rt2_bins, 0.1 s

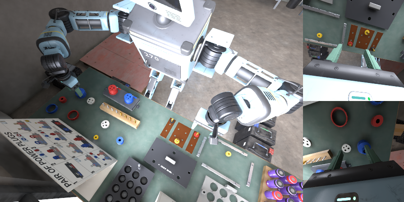R 493 -307 106, -1 1 -100, 0 -100 -1, 66. L 377 360 175, 0 -1 -100, 1 -100 1, 68. Base. Camera 686 270 754, -47 -25 -85, -51 86 3

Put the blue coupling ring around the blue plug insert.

0 144 114 128 129 127 126 95 128 128 128 128 128 128 98 128 128 128
